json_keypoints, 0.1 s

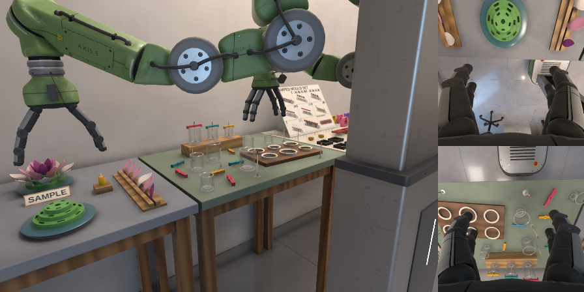R 368 -116 1007, 0 0 -100, 0 100 0, 126, tips 18 -74 147, 18 74 147, -18 74 147, -18 -74 147. L 316 511 1009, 0 0 -100, 0 -100 0, 126, tips 18 74 147, 18 -74 147, -18 -74 147, -18 74 147. Base. Camera -314 540 1149, 80 -54 -26, -56 -82 -4
{"right": {"points": [367.8, -115.8, 1127.2, 368.0, -188.6, 1007.1, 368.1, -42.5, 1007.4], "thumb": [18.4, -73.8, 146.7], "index": [18.4, 73.6, 146.7], "middle": [-18.4, 73.6, 146.7], "ring": [-18.4, -73.7, 146.7]}, "left": {"points": [315.7, 511.2, 1129.2, 316.0, 438.4, 1009.1, 315.9, 584.5, 1009.4], "thumb": [18.4, 74.0, 146.6], "index": [18.4, -74.1, 146.5], "middle": [-18.4, -74.1, 146.5], "ring": [-18.4, 74.1, 146.5]}, "base": [0.0, 0.0, 0.000]}

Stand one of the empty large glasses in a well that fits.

{"right": {"points": [371.2, -112.5, 1126.5, 371.1, -185.6, 1006.5, 371.1, -39.5, 1006.5]}, "left": {"points": [318.9, 514.2, 1126.5, 318.9, 441.1, 1006.5, 318.9, 587.2, 1006.5]}}
